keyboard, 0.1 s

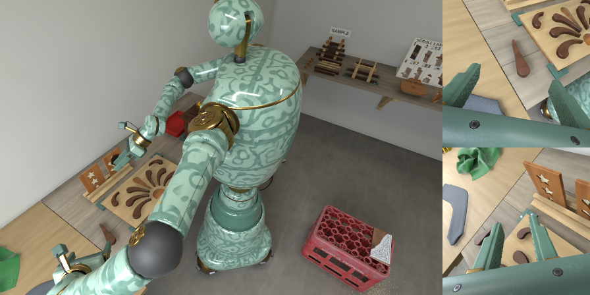R -373 692 588, -68 58 -44, -35 28 90, 34. L -372 738 281, -26 63 73, 94 0 33, 90. Base. Camera 1667, 2 71 71, 100 -3 0

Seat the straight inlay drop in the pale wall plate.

R> a3 r7 w2 k2 e2 l3 L> a1 w3 q1
